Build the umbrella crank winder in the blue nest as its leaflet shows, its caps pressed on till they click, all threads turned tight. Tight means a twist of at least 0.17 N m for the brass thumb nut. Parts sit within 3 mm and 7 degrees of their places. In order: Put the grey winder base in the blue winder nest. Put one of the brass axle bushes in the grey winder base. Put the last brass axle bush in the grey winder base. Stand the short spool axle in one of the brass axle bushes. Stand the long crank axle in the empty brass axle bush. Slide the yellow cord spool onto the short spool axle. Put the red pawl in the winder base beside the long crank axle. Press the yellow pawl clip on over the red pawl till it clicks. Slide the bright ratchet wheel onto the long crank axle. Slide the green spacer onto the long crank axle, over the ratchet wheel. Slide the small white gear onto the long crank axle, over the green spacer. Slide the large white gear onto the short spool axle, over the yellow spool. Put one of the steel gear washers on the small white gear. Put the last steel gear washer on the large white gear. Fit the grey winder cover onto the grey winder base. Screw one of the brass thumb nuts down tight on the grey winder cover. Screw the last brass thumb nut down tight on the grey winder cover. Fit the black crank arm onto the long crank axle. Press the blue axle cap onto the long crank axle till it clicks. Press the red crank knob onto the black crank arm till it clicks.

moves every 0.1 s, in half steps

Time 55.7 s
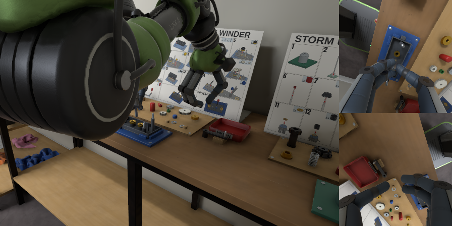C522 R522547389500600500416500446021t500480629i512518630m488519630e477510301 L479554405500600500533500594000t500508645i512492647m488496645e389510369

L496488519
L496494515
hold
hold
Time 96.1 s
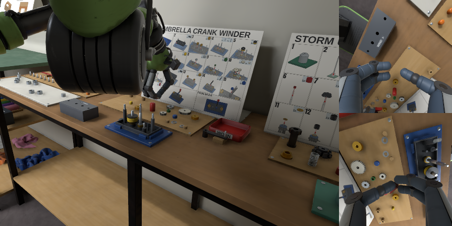C522 R492553423500600500431500427000t500491629i512506630m488511631e479509324 L444548444500600500512500599017t500518629i512483631m488483631e384511365

R492404473500490500500
R481426443498488501500
R472452412498486501500m500494497
R466478388498486501500
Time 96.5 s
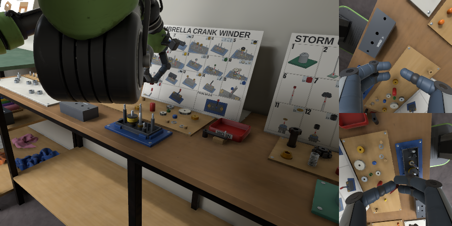C522 R489541412500600500437500423000t500492629i512506629m488511632e478510318 L444548444500600500512500599017t500518629i512483631m488483631e384511365

R464498380500486500500
R469530396500486500500
R476558421500486500500
R484582454498488501500
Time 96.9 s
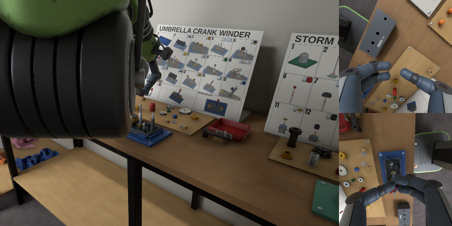C522 R484547396500600500444500417000t500492629i512506629m488511632e479511299 L444547444500600500512500599017t500518629i512483631m488483631e384511365

R492590477498490501500
R497580493498492501500
R498560496
R498534496
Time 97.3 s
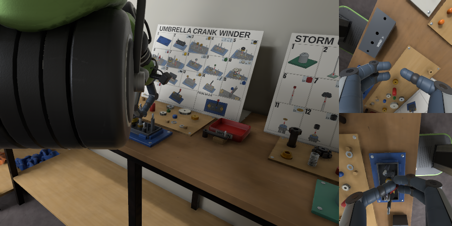C522 R483560394500600499447499415000t500492629i512506629m488511632e479510294 L444548444500600500512500599017t500518629i512483631m488483631e384511365

hold
hold
hold
R509502500497498499500
R519504503492498497500
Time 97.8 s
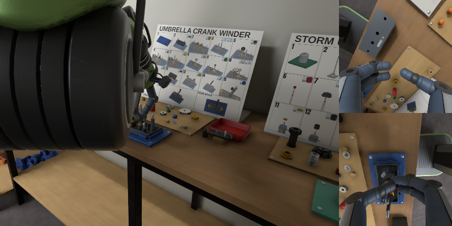C522 R483561394500600499448499415000t500492629i512506629m488511632e479510294 L444548444500600500512500599017t500518629i512483631m488483631e384511365

R519506503490498498500
R512508501
R504508500
R502510499
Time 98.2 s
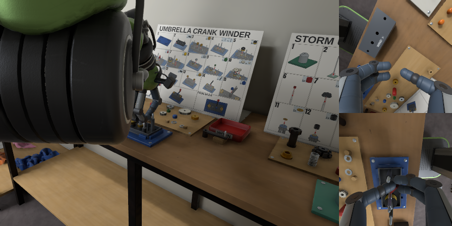C522 R486562395501600494448496415000t500492629i512506629m488511632e479511296 L444548444500600500512500599017t500518629i512483631m488483631e384511365

R501510497
R499510498
R499506498
hold
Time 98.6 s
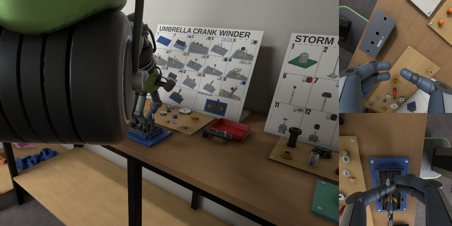C522 R486564394501600494448496415000t500492629i512506629m488511632e479511296 L444547444500600500512500599017t500518629i512483631m488483631e384511365

hold
hold
R499504498
R499510498
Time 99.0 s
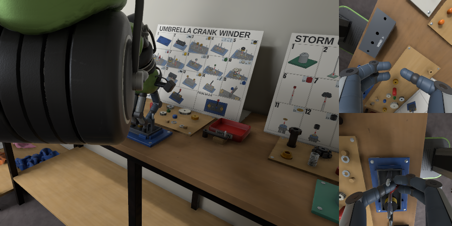C522 R486565394501600495448496415000t500492629i512506629m488511632e479511296 L444548444500600500512500599017t500518629i512483631m488483631e384511365

R499514498
R499512498
hold
hold
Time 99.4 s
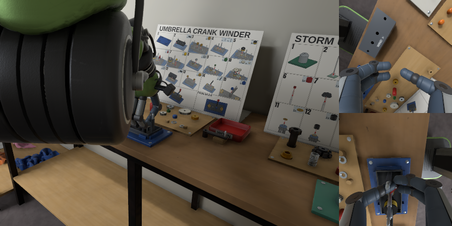C522 R486566394501600494448496414000t500492629i512506629m488511632e479511296 L444548444500600500512500599017t500518629i512483631m488483631e384511365

hold
R499500498t500502499m500495497
Rt500501500m500498499
Rt500499500i500501500m500501500
Rt500498500i500502500m500503500
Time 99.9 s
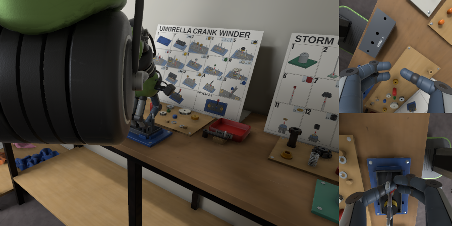C522 R486567394501600495448496415000t500492629i512506629m488511632e479511296 L444548444500600500512500599017t500518629i512483631m488483631e384511365

Rt500496500i500504500m500504500
Rt500495500i500505500m500505500
Rt500489500i500510501m500507500
Rt500489500i500509501m500504499
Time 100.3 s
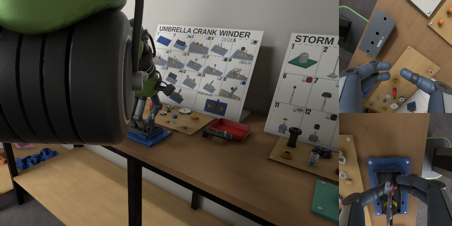C522 R486567394501600494448496415010t500486629i512511629m488517632e479511296 L444548444500600500512500599017t500518629i512483631m488483631e384511365

Rt500489500i500507501
R500500500t500491501i500504501
hold
hold
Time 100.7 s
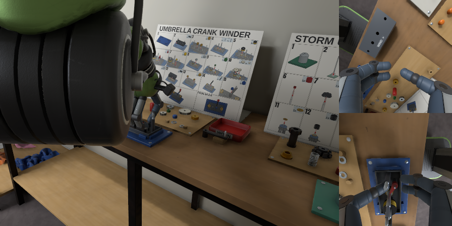C522 R486566394501600495448496414022t500479627i512518630m488519631e479511296 L444547444500600500512500599017t500518629i512483631m488483631e384511365

Rt500496503
hold
Rt500498503
Rt500498503
R499502498t500499503
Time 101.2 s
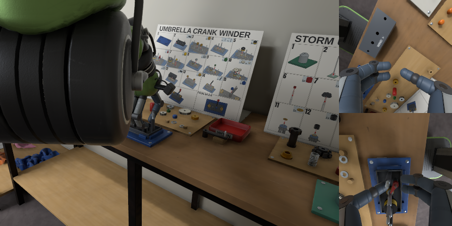C522 R486566395501600495448496414023t500478629i512518630m488519631e479511296 L444547444500600500512500599017t500518629i512483631m488483631e384511365

R499492498t500499503
R498484496497502499500t500499503
R490480498500510500500t500500502
R481482495503522501500t500502499
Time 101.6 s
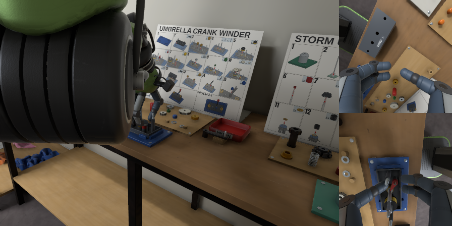C522 R485564394501600495445496416024t500478632i512518630m488519631e479511296 L444548444500600500512500599017t500518629i512483631m488483631e384511365

R472490495504532500500t500503498
R466496493506538499500
R464500494506542499500
R466502493506542499500
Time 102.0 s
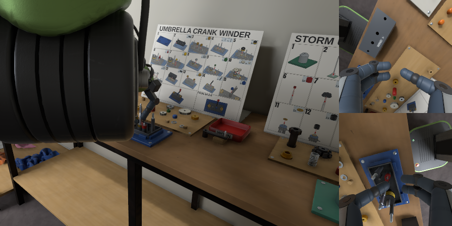C522 R480563394500600498428499431021t500480630i512518630m488519631e480511297 L444547444500600500512500599017t500518629i512483631m488483631e384511365

R476510495504532500500
R483518497503520501500
R493522499
R498520501500504500500
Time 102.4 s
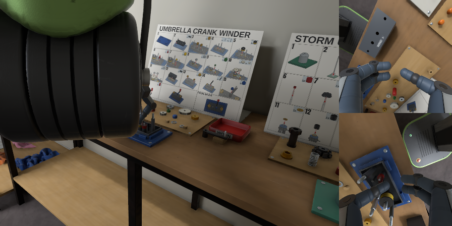C522 R477566393500600500420500440021t500480630i512518630m488519631e480511298 L444548444500600500512500599017t500518629i512483631m488483631e384511365

R504512505
R506506508
R506500508
R505500507
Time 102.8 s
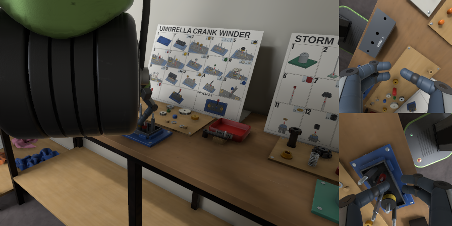C522 R478567395500600500420500440021t500480630i512518630m488519631e480511300 L444548444500600500512500599017t500518629i512483631m488483631e384511365

hold
hold
hold
R498492496 L484498509500494500500
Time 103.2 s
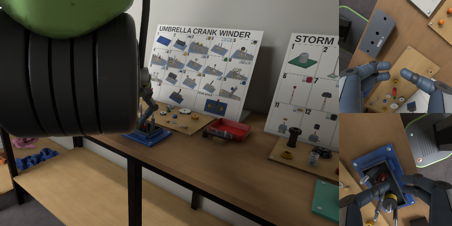C522 R478567395500600500420500440021t500480630i512518630m488519631e479511300 L444547444500600500512500599017t500518629i512483631m488483631e384511365

R496484495 L464498522500488500500
R496472495 L438498543500478500500
R496462495 L414500558500470500500
R498452496 L399500569500466500500
